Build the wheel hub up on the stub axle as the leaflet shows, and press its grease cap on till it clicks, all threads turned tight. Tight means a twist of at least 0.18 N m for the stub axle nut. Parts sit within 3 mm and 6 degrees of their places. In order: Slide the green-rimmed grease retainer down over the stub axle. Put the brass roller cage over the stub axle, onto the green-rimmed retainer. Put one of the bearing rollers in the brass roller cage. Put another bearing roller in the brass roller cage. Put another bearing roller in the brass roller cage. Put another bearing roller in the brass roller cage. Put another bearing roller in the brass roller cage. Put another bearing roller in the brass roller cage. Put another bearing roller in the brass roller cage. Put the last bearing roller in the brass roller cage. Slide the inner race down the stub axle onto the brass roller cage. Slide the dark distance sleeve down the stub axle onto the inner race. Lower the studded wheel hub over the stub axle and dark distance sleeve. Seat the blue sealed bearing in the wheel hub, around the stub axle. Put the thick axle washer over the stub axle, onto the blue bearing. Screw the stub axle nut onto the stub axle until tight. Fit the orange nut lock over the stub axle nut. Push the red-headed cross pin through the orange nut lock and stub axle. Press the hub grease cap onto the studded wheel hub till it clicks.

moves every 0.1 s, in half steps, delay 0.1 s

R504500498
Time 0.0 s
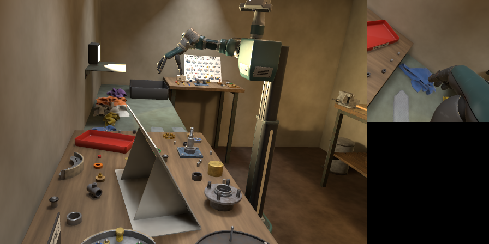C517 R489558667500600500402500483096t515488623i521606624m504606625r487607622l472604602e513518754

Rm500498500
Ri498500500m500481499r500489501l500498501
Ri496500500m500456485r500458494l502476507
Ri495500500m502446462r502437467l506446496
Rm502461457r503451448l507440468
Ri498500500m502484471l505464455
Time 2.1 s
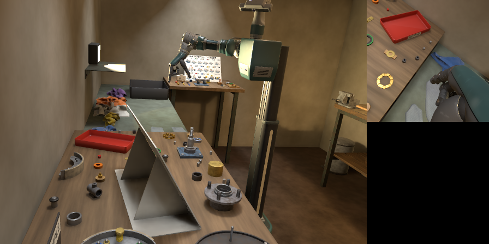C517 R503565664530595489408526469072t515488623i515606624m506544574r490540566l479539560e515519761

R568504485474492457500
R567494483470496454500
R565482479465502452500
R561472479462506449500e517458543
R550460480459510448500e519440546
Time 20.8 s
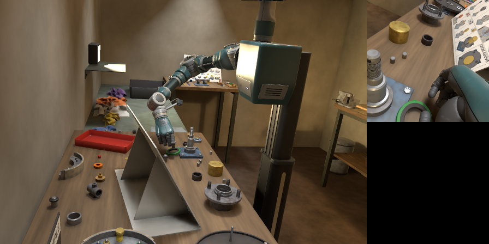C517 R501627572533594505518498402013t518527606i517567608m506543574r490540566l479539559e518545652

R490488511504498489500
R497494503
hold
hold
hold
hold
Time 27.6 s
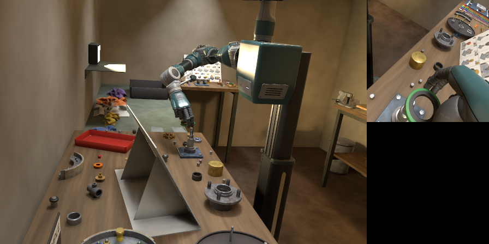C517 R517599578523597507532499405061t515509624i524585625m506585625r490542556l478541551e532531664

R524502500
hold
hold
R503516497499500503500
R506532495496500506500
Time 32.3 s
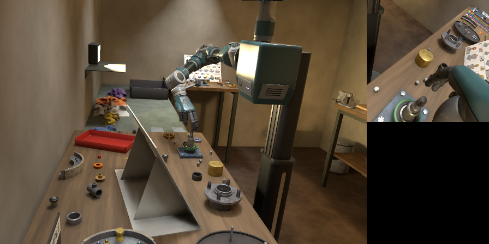C517 R517603581515599504539498408078t515500624i524593625m506593625r490540566l479540559e537530666

R419530578498470505500
R424538585497468508500
R436540591497466508500
R448542594497464508500
R466546594497462508500e489506494
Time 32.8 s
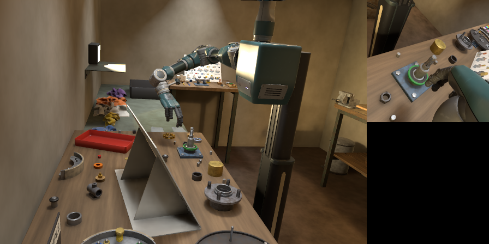C517 R498608602508600504562498421078t515500624i524593625m506593625r490540566l479540559e534531665

R480546592495462509500e495500498
R498542584495464509500
R510540570496468506500
R514538551497476503500
R510534531499484503500
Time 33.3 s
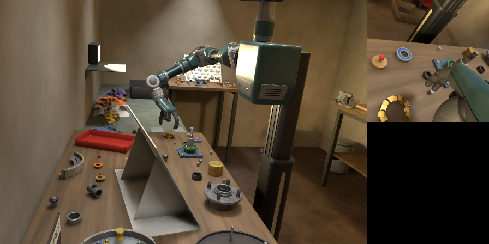C517 R493619625502600500583499445078t515500624i524593625m506593625r490540566l479540559e533532665

R506522513
R503508503
hold
hold
hold
hold
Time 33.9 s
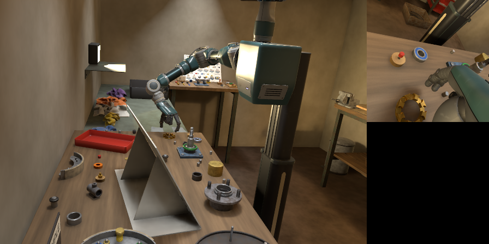C517 R494624629501600500587499451078t515500624i524593625m506593625r490540566l479540559e533533664

R501498497
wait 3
R504510498500514500500
R506522499500528500500
R507528501500534500500
R506528499498532501500
R504526498500522500500
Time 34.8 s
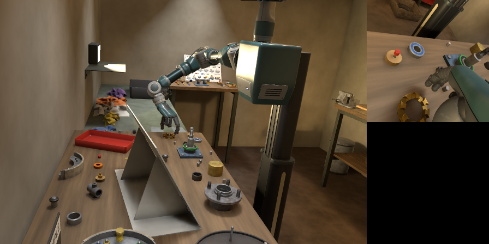C517 R495628629501600500578499438078t515500624i524593625m506593625r490540566l479540559e534534665

R504524498500510500500
R503520497
R504514498
R502506499
R502502499
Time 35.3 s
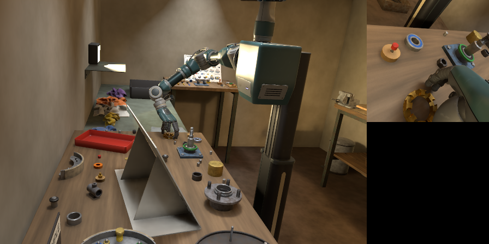C517 R495633629501600499572499430078t515500624i524593625m506593625r490540566l479540559e534535664

hold
Rt500503500i500498500m500497500
Rt500509500i500492500m500492500
Rt500512500i500488500m500488500
Rt500507500i500494500m500494500
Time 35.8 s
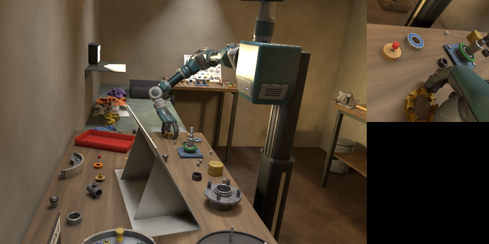C517 R495634629501600499572499430067t515505624i523588626m506587625r490540566l479540559e534536664

Rt501505500i500499500r500500499
Rt501508500i500498500m500498499r500500497l500500498
Rt501510500i500497500m500497499
Rt500511500i500494500m500495500r500500497l501500497
Rm500495500r500500497
Rt500510499m500494499l501501498
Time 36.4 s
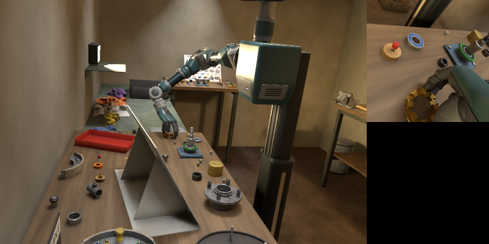C517 R495634629501600500572499430058t515510625i524584626m506583625r490540563l479540557e534535664

Ri499494500r500500497l500500498
R504496498m500495499l500500498
R503480497r500501497l500500498
R505462496
R509440487r500501498l500501498
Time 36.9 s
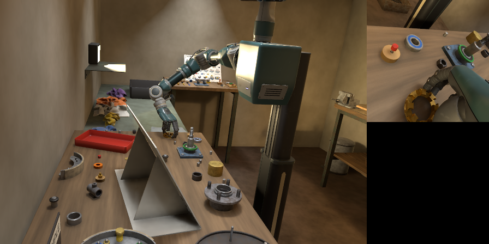C517 R495632629501600499572499430057t515510624i524583626m506582625r490541558l479540553e534535665

R514422474500498500500
R522406457500496500500
R530398445500494500500r499501499l500501499
R538398433500494500500
R541404425500492500500
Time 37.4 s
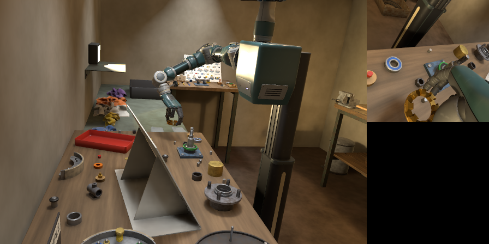C517 R500610620500600500574499433057t515510624i524583626m506582625r490542556l478542551e542528668

R547428411500490500500
R553454399499490498500
R556476391499490498500
R555490394499490498500e453514484
R551496404500490500500e449514479
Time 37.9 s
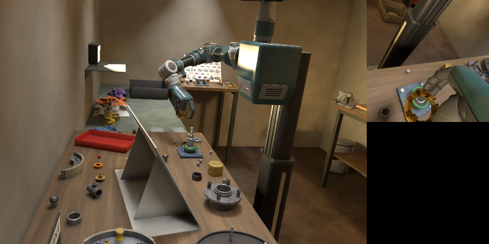C517 R512596595500600500579500439057t515510624i524583626m506582625r490542556l478542551e541528668

R544496419500492500500
R534506439498494501500
R525514458497496499500
R514512478
hold
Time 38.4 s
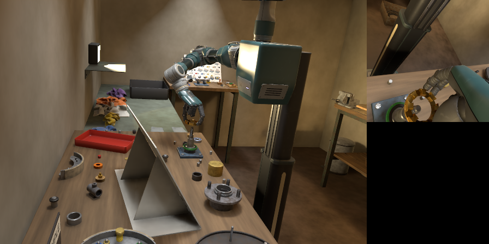C517 R521598579501600500583499444057t515510624i524583626m506582625r490542556l478542551e529532662

hold
hold
R500512496498504501500
R500528496495506502500
R503544497
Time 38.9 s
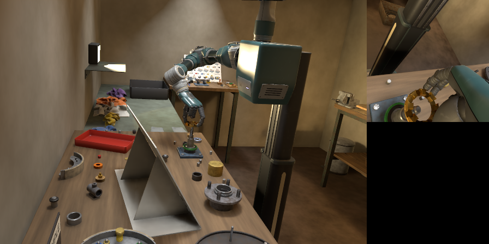C517 R521600578501600498582499442057t515510624i524583626m506582625r490542556l478542551e528533662

R501552497
R501554497
R501552497
R503544497
R504540498
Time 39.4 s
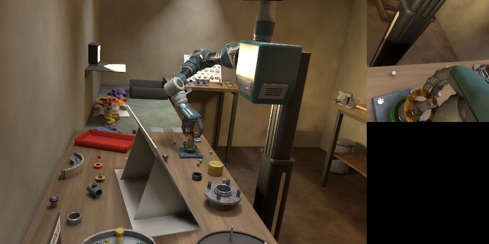C517 R521613578500600497581498442057t515510624i524583626m506582625r490542556l478542551e527537661

R502534499
R502528499
R501522497e494502496
R502518499
hold
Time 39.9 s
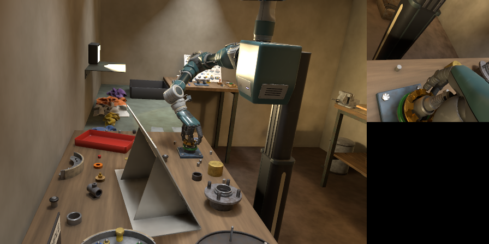C517 R521621578500600497581498442057t515510624i524583626m506582625r490542556l478542551e526540659

R504502498
hold
hold
R504502498504502498500
R504508498505502498500
R504510498
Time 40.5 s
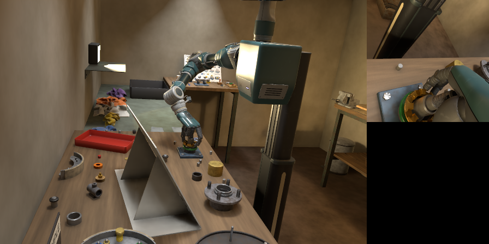C517 R521622578500600498581498441057t515510624i524583626m506582625r490542556l478542551e525540659

R502508499t501508500i499496500m500497500r500501500
R502504499500500500500t500503500i500499500m500499500
Rt500499500i500501500m500501500r500499500
Rt500499500i500501500m500501500r500499500
Rt500498500i500502500m500502500
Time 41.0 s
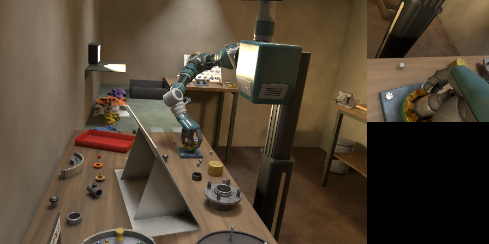C517 R521624578501600499581499441059t515509624i524584626m506583625r490542556l478542551e524542658

Rt500498500i500502500m500502500
Rt500495500i500505500m500506500r500500501l500499501
Rr500498503
Rr500499506l501498505
Rl501499504
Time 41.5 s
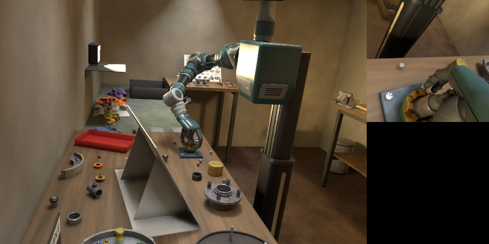C517 R521624578501600499581499441071t515504624i524590626m506589625r490540558l478541552e524541658

Rr500500503l501498504
Rr500500502l501498503
Rr500500502
Rr500500502l500500502
Rr500500502
R502496499r500500502
R502482499l500501501
